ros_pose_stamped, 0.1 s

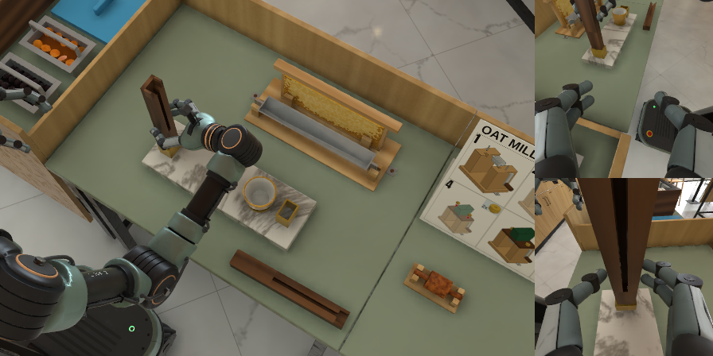R 537 -87 174, 1 90 -44, 100 -1 1, 48, tips 0 -33 145, 12 32 147, -12 32 147. L 363 139 196, 24 -75 -62, -96 -27 -4, 86, tips 0 52 145, 12 -51 147, -12 -50 147. Base. Camera 102 -633 1365, 34 21 -92, 54 -84 0
right_pose: {position: {x: 0.5374, y: -0.0869, z: 0.1741}, orientation: {x: -0.600, y: -0.600, z: -0.379, w: 0.370}}
right_gripper: {position: 0.0481}
right_thumb: {thumb_x: 0.0000, thumb_y: -0.0331, thumb_z: 0.1453}
right_index: {index_x: 0.0115, index_y: 0.0320, index_z: 0.1465}
right_middle: {middle_x: -0.0115, middle_y: 0.0322, middle_z: 0.1466}
left_pose: {position: {x: 0.3630, y: 0.1386, z: 0.1960}, orientation: {x: 0.714, y: -0.549, z: 0.356, w: 0.248}}
left_gripper: {position: 0.0859}
left_thumb: {thumb_x: 0.0000, thumb_y: 0.0525, thumb_z: 0.1453}
left_index: {index_x: 0.0115, index_y: -0.0506, index_z: 0.1466}
left_middle: {middle_x: -0.0115, middle_y: -0.0505, middle_z: 0.1466}
base: {forward: 0.0000, left: 0.0000, turn_left: 0.000}

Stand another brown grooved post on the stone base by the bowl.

right_pose: {position: {x: 0.5369, y: -0.0934, z: 0.1801}, orientation: {x: -0.600, y: -0.600, z: -0.379, w: 0.370}}
right_gripper: {position: 0.0483}
right_index: {index_x: 0.0115, index_y: 0.0322, index_z: 0.1466}
right_middle: {middle_x: -0.0115, middle_y: 0.0321, middle_z: 0.1467}
left_pose: {position: {x: 0.3631, y: 0.1388, z: 0.1959}, orientation: {x: 0.714, y: -0.549, z: 0.356, w: 0.249}}
left_gripper: {position: 0.0860}
left_thumb: {thumb_x: 0.0000, thumb_y: 0.0523, thumb_z: 0.1453}
left_index: {index_x: 0.0115, index_y: -0.0509, index_z: 0.1466}
left_middle: {middle_x: -0.0115, middle_y: -0.0508, middle_z: 0.1466}
base: {forward: 0.0001, left: -0.0003, turn_left: 0.000}
